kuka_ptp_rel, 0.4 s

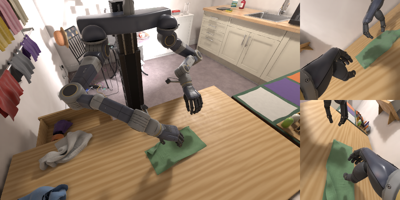R joints 27 75 -89 66 106 -52 -49, 572 -22 856, 4 9 -99, 23 97 10, 46, tips 15 16 124, 21 77 125, 4 77 126, -13 78 122, -27 80 109. L joints 83 51 -115 126 -2 -51 56, 462 170 872, 42 -7 -91, -90 14 -42, 29, tips 15 -25 125, 21 -69 126, 4 -69 125, -13 -70 122, -28 -72 109. Torso joints 530. Base. Camera 872 -241 1449, -69 28 -67, 40 92 -3

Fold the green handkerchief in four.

R: PTP_REL {A1 -12.80, A2 -0.76, A3 4.53, A4 -18.48, A5 4.65, A6 -11.57, A7 -18.46}
R: GRIP(47.8)
R: SET_thumb({thumb_x -0.1, thumb_y -1.6, thumb_z 0.0})
R: SET_index({index_x 0.1, index_y 1.7, index_z 0.0})
R: SET_middle({middle_x 0.0, middle_y 0.9, middle_z -1.0})
R: SET_ring({ring_x 0.0, ring_y 1.6, ring_z -0.1})
R: SET_little({little_x -0.1, little_y 1.6, little_z 0.0})
L: GRIP(28.7)
